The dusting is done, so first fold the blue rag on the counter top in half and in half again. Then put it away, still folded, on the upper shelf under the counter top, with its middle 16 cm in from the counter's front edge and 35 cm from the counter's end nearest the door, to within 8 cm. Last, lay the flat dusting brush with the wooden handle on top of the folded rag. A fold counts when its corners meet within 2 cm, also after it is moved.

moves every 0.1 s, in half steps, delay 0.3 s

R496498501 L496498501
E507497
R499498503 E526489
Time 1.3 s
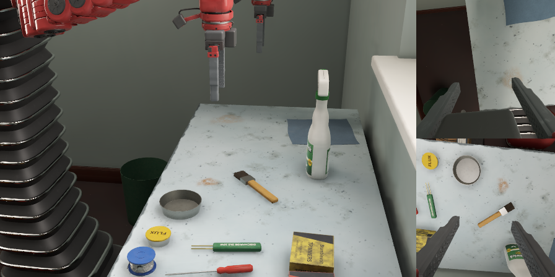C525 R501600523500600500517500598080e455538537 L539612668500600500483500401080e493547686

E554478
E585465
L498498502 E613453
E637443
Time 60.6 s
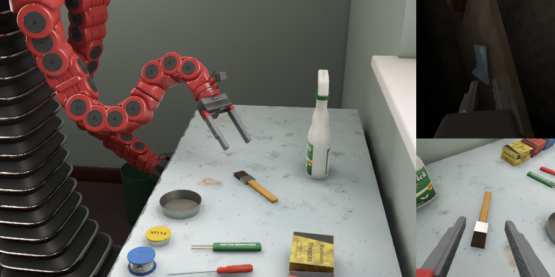C525 R514643546545560434418500443059e446633584 L480720615577538449468592521020e389674675

L498496500
R501508494500500500496 L495496517500498500500
R512528478 L489496555500494502500
R522548464500500500495 L483496592503490504500e451486523
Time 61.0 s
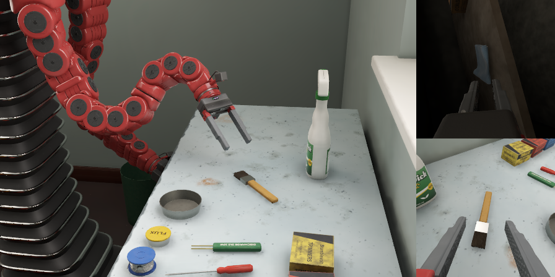C525 R514643546545560434418500443059e446633584 L480719615577538448469593521020e389675676

R527558455 L480494617503486506500e444484530
R527560455502498500497 L481494625503486506500e450484541
R525556457 L482496629503486506500
R521550466 L484500629503486506500
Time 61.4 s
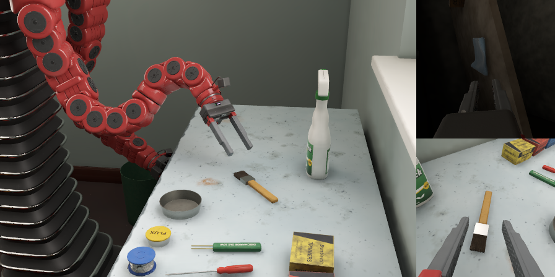C525 R517648542545560434418499443050e446635583 L479719623578539451467592521020e384673678

R516542473 L487500628503484506500
R513536480 L491500625503484506500
R511532482 L492504619503486506500
R509526484 L492506597503488504500
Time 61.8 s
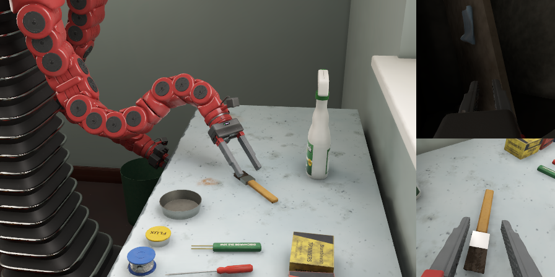C525 R522658534545561435418500443047e446638580 L475719646580543458461590520020e375670687

R505516491 L496504558
hold
hold
R500504498500500500460
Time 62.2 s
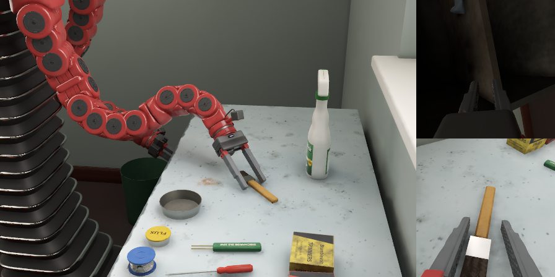C525 R524665531545561435418500443047e447641579 L474719667581547465457588518020e374666702

R500504498500500500460 L500498502
R500504498500500500460 L500498502
hold
R498504498502500502465
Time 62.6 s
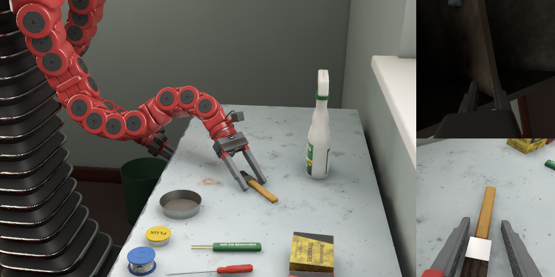C525 R524665531546560435418500443047e447641579 L474719670582547467456588517020e374666705

hold
hold
R498504498500500500500
hold
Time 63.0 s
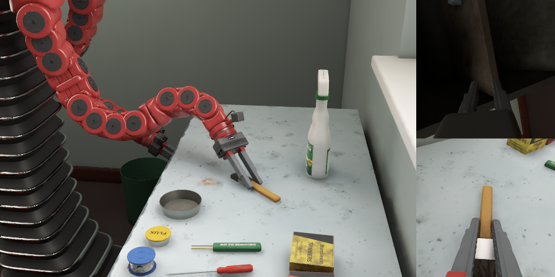C525 R525665531546560434418500443019e447641579 L474719670582547467456588517020e374666705

hold
R490470490
R478438477500504500500
R460414456498506498500
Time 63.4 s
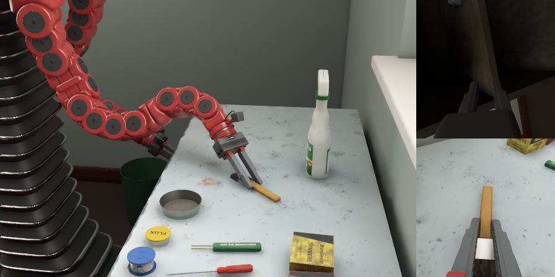C525 R525665530546560434418500443019e446641579 L474719671582547467457588517020e374666705

R441420439495510497500
R426432425493512497500e468484453
R419446417491516497500 Le502502498
R414458415493516497500
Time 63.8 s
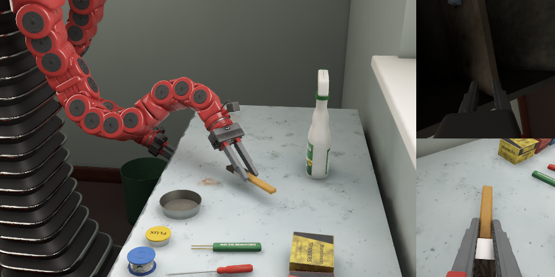C525 R520655525545559433417500444019e446637575 L474719670582547467456588518020e374666705

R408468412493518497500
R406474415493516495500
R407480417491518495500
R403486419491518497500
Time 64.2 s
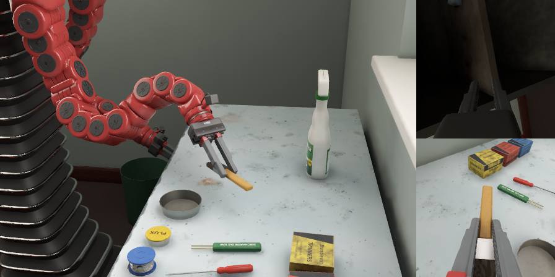C525 R505646510540556427412500452019e439635566 L474719670582547467457588518020e374666705

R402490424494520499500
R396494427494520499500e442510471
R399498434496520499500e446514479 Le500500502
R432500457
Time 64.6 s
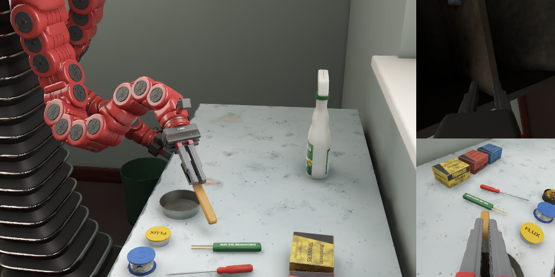C525 R488643495533551420408500462001e427635557 L474719670582547467457588518020e374666704

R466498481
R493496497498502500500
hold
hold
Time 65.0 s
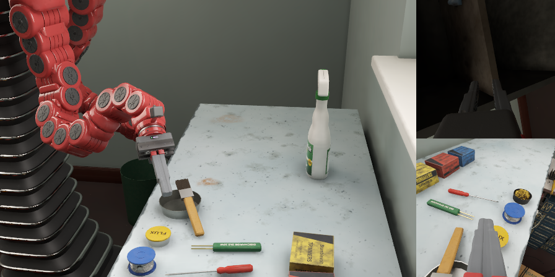C525 R473643485525549417404500471000e417637553 L474719670582547467457588518020e374666705

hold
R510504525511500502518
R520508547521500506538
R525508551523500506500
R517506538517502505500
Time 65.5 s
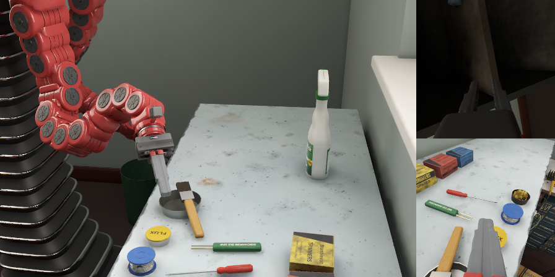C525 R473643484524549416404500472000e417637553 L474719670582547467456588518020e374666705

R511504527513502504500
R506504521511502502500
R509500519510500500500e526496512
R513496516508500499500e551510538
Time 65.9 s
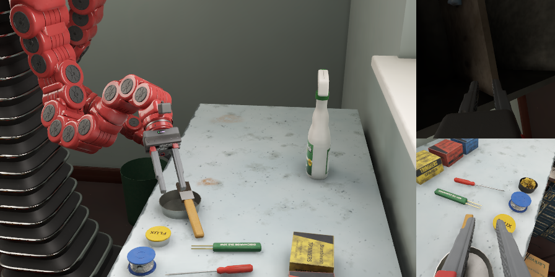C525 R477644492522559422404500472038e424634554 L474719670582547467456588518020e374666705

R511498518508500501518e575518570
R512508532515502506500e587504578
R517514550522502510500e591482580
R517512550522502508500e574474562
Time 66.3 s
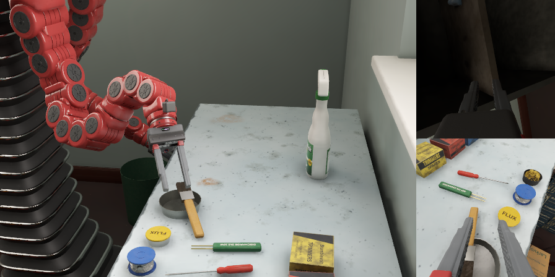C525 R478645495522564426404501473038e429633556 L474719670582547467456588518020e374666705

Re545480537
R502498510
hold
R498498500500500500500
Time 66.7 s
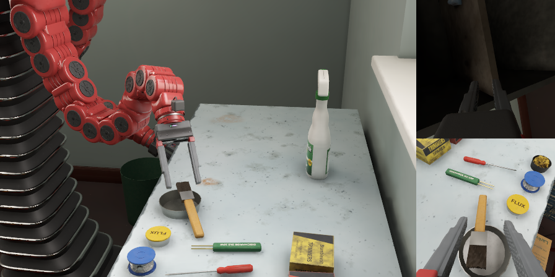C525 R482647502519573434404500473056e444632570 L474719670582547467456588518020e374666705

hold
hold
R504522479500500500492
R509546460500500500488
R510558452
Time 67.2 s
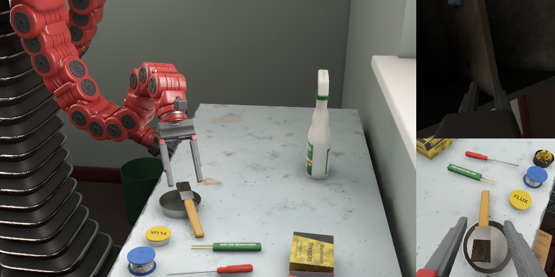C525 R482647504518574435404500474056e446631572 L474719670582547467456588518020e374666705

R511554458
R506546466
R506538475
R502526486
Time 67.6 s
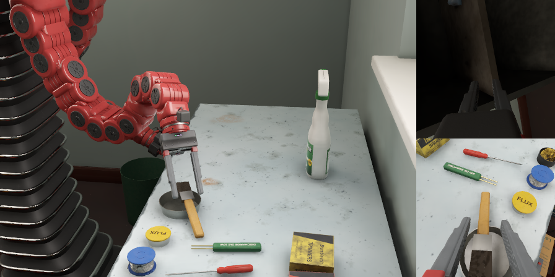C525 R484654498517574436404500474044e446634569 L474719670582547467456588518020e374666705

hold
hold
R498498500500500500460
R498498500500500500460
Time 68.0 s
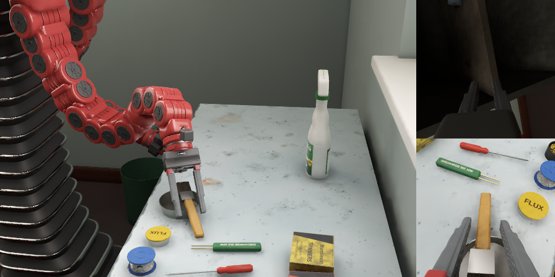C525 R485661493517574436404500474044e444637566 L474719670582547467456588518020e374666705

R498498500500500500460
R498498502500500500463
hold
hold
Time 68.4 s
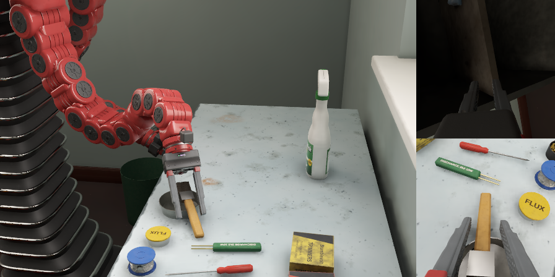C525 R485662492518574435404500474037e444637566 L474719670582547467456588518020e374666705

hold
hold
hold
R498496500
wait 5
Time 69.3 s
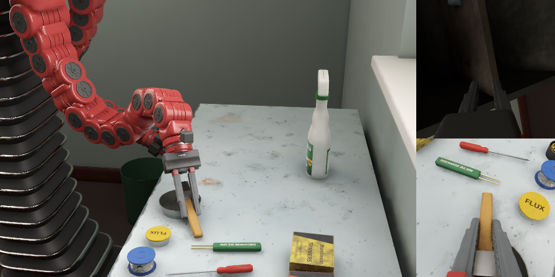C525 R485662493517574435404500474019e444637566 L474719670582547467456588518020e374666705

Re494502491
hold
R498490500498500498500e487502484
R493456497491502497500
R482422491483506495500e498484500
R462402480477514494500e499484504
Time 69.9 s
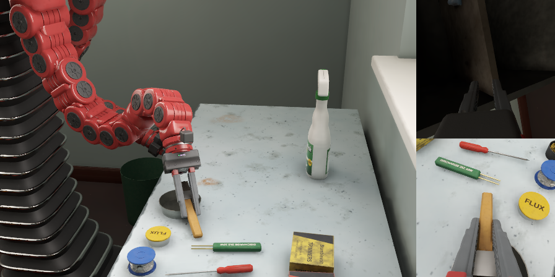C525 R485662493517574435404500474019e443637565 L474719670582547467456588518020e374666704

R436408468473522495500e490492500
R410430459475530496500
R391454456477532498500
R377480460482534499500
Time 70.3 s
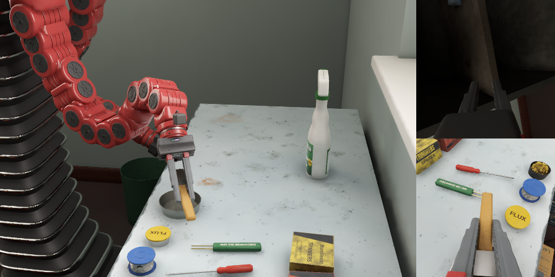C525 R481649490516566427402500479019e442635565 L474719670582547467456588517020e374666705

R373498471486530500500
R372518489492528501500e441536508
R379534505496524501500e449544531
R393560527500520502500e443552544 Le503500504
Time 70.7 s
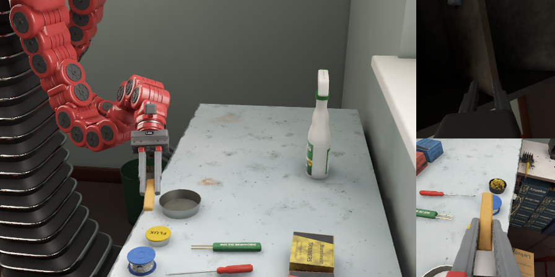C525 R461642483502556417400500498019e435637562 L474719670582547467456588518020e374666704

R414578543502518500500
R437594559504514501500
R457600570
R473602578506504501500
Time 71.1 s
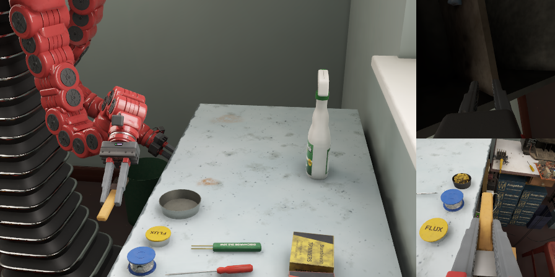C525 R441649485491554416401501511019e424645566 L474719670582547467456588518020e374666704

R484602582508500499500e453544579
R492598583510496498500e455536581
R495596586510492498500
R497592590510488498500
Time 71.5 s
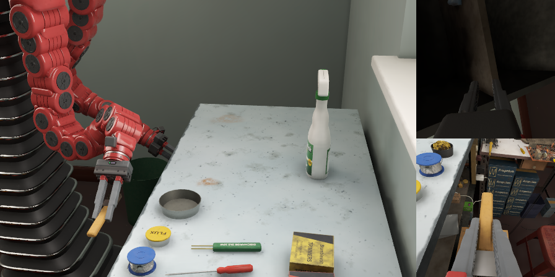C525 R433667497486556418401500516019e413655578 L474719670582547467456588518020e374666705

R500590595510484498500
R502586597510480500500e435518572
R505582601512476500500e431512569
R503578603514470500500e424506564
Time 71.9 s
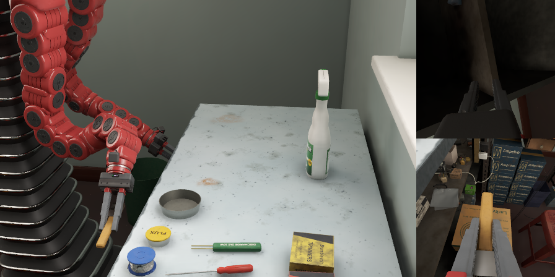C525 R433685513491560421401500511019e403661593 L474719670582547467456588518020e374666705

R508572606514464500500e418500555
R508566608513460502500e416496545
R517558609508458501500e419494534
R520550606506456501500e423494515
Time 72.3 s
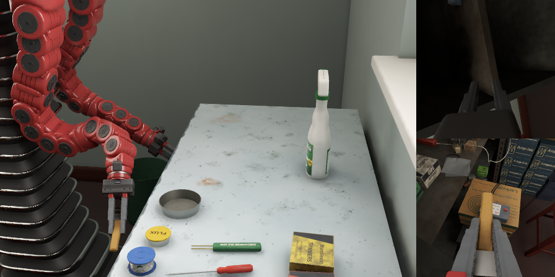C525 R434700532504566425400500495019e390664605 L474719670582547467456588518020e374666704

R528542603504454499500
R535536597502454500500
R538530593500454498500
R546524590497454496500
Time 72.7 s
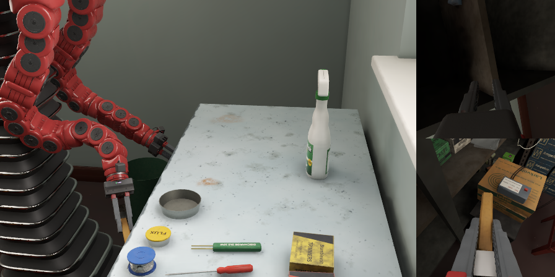C525 R437711551522569431405500469019e375663612 L474719671582547467457588517020e374666705

R549518587495454495500e474502504
R555516586495454493500e483508495
R557512582494454491500e487512486
R562508577492454489500
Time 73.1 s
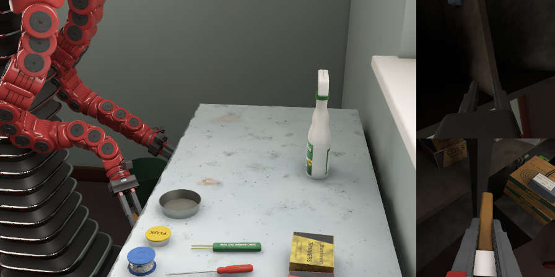C525 R444716568541567439417500444019e367663612 L474719670582547467457588518020e374666705

R563506574492456489500
R565504574492456487500
R569500571491458483500
R573498571493458481500
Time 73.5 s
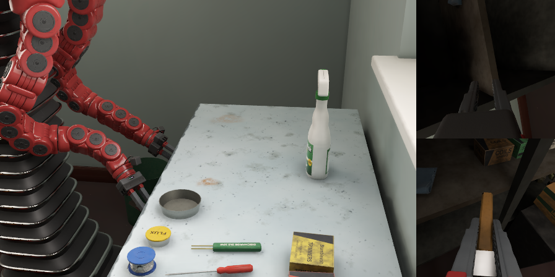C525 R454719583560562450436500423019e365665611 L474719670582547467457588518020e374666705

R575496568493458481500
R574494564495458481500
R564496556493462483500
R543496535496476489500
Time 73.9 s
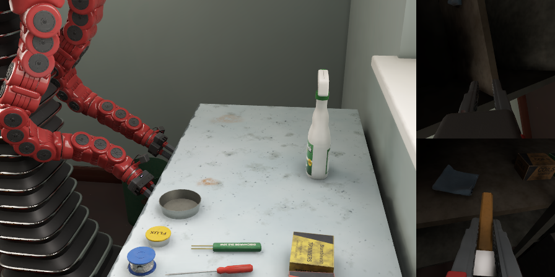C525 R467720596577553464458500409019e367669608 L474719670582547467456588518020e374666705

hold
hold
hold
hold
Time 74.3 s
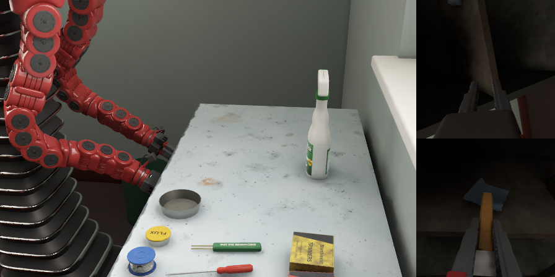C525 R476720605587544479477500403019e372673604 L474719670582547467456588518020e374666705

hold
hold
R502498498
R504498497
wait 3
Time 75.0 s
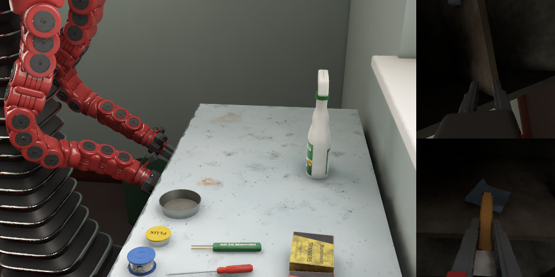C525 R477719605587544479477500403019e373673604 L474719670582547467456588518020e374666705

R531502491500500502500
R568504480
R597506473501500504500
R602508470501500506500
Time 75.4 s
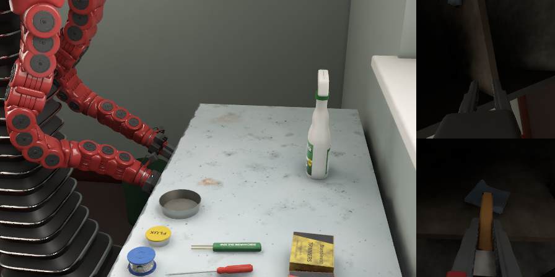C525 R478719605587544479477500403019e373673604 L474719670582547467457588518020e374666705

R599510473503500508500
R583516476504500510500
R562516483504500510500
R539522489502500512500
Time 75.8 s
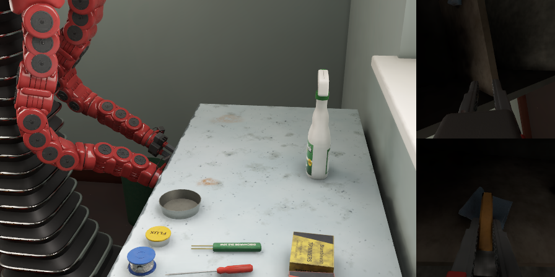C525 R493721600587545479477500403019e387675602 L474719671582547467456588518020e374666705

R527524493502498514500
R522524496502498514500
R514516498
hold
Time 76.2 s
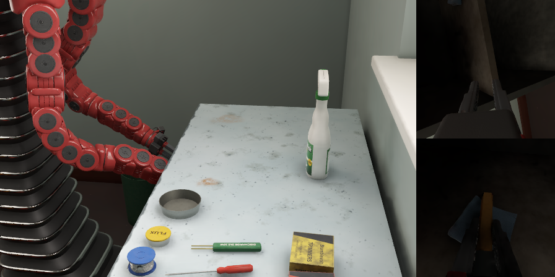C525 R506725597584551480477500403019e402675599 L474719670582547467456588518020e374666705

hold
hold
hold
hold
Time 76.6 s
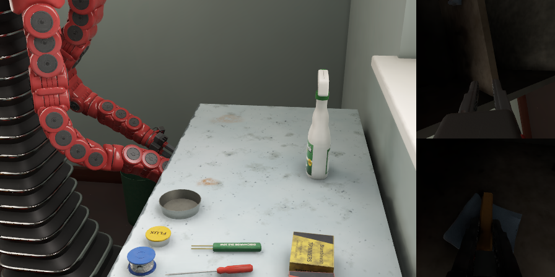C525 R509728596581556481478500403019e407674598 L474719670582547467456588518020e374666705

hold
R498498500
hold
hold
R498498500502500500510
hold
R498498498500500500523
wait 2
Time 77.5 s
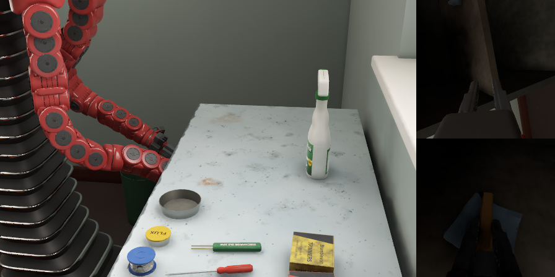C525 R509728596581556481478500403019e407674598 L474719670582547467456588518020e374666705

hold
R490490504499500496500
R473478507498500490500e460508515
R455470510498500486500e436508519
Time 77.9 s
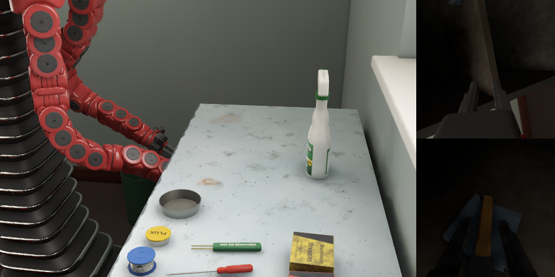C525 R508728596581556481478500403042e407674598 L474719670582547467456588518020e374666705

R441466512497502484500e422506519
R424470517498500486500e411504515
R402476523498500490500
R385480526499500492500
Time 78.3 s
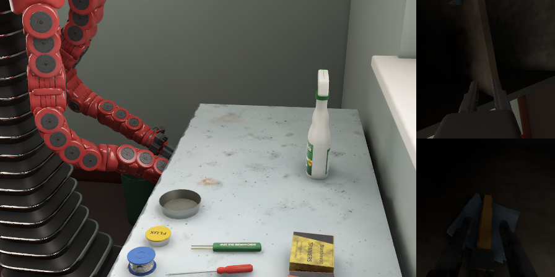C525 R505726597583553481478500403042e401675599 L474719670582547467456588517020e374666705

R379480527
R380482525497500494500
R386482524497500494500
R414486519499500494500
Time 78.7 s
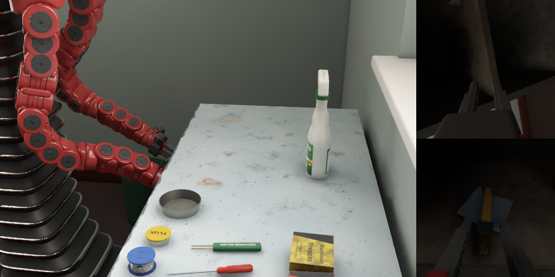C525 R488721601586547480478500403042e383674602 L474719670582547467457588517020e374666705

R451492508
R484494503
hold
hold
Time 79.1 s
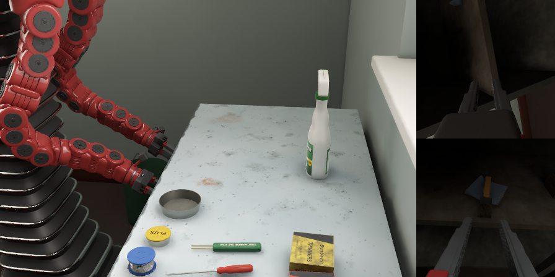C525 R468719606587545480478500403042e364671604 L474719670582547467457588517020e374666705

hold
hold
hold
hold
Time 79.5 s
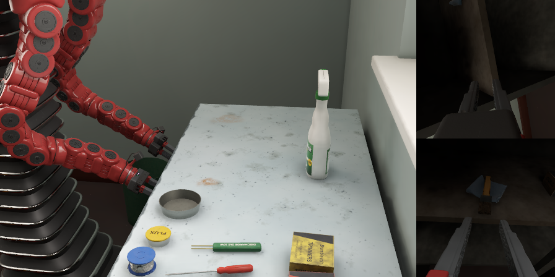C525 R466718606588544480478500403042e362670604 L474719670582547467457588518020e374666704

hold
hold
hold
hold
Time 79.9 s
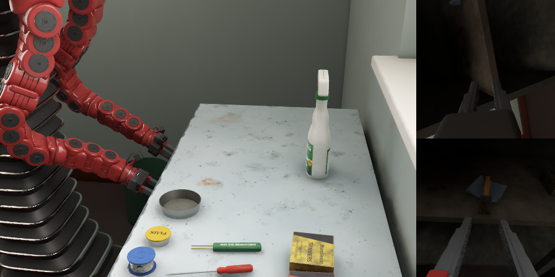C525 R466718606588544480478500403042e362670604 L474719670582547467457588518020e374666704

hold
hold
hold
hold
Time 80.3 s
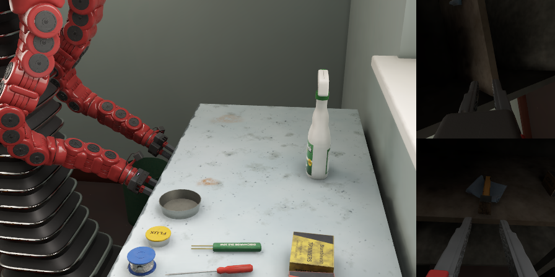C525 R466718606588544480478500403042e362670604 L474719670582547467457588518020e374666704

done
